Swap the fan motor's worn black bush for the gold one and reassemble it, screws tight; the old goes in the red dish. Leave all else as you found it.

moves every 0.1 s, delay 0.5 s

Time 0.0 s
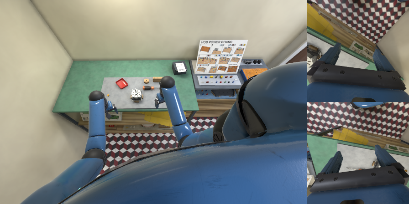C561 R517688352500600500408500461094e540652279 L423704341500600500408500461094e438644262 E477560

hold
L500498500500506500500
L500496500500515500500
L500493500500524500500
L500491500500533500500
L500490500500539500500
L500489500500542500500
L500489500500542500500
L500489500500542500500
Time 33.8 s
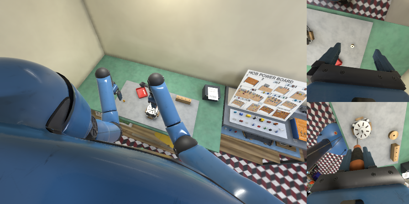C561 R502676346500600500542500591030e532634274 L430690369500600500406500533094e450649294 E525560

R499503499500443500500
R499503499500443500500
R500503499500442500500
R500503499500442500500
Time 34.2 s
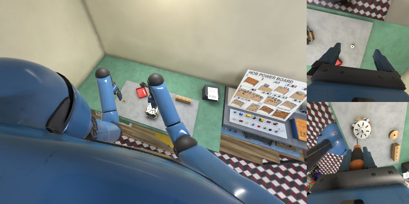C561 R502676346500600500537500593030e532634274 L430690369500600500406500533094e450649294 E525560

R500503499500442500500
R500503499500442500500
R501503499500442500500
R501503499500442500500
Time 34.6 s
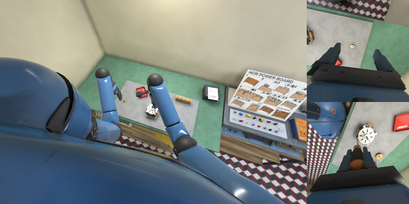C561 R502676346500600500455500589030e532634274 L430690369500600500406500533094e450649294 E525560

R501503499500442500500
R501503499500442500500
R501503500500442500500
R501503500500441500500
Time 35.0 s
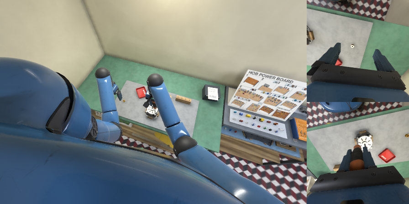C561 R502676345500600500403500523030e532634274 L430690369500600500406500533094e450649294 E525560

R501503500500442500500
R501503500500442501500
R501503500500442501500
R501503500500442501500
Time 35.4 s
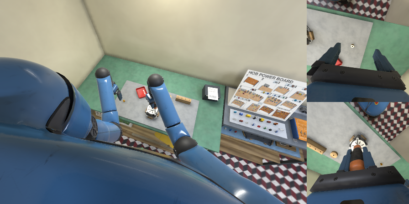C561 R502676345500600500420500440030e532634273 L430690369500600500406500533094e450649294 E525560

R501503501500442500500
R501503501500442500500
R500503501500442500500
R500503501500446501500
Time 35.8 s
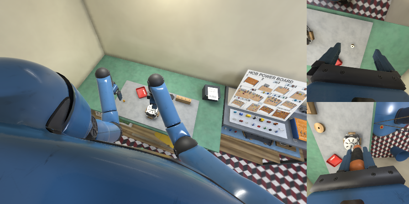C561 R503676345500600500495500400030e532634273 L430690369500600500406500533094e450649294 E525560

R500499500500466501500
R500495500500491501500
R500494500500521500500
R500497499500545500500
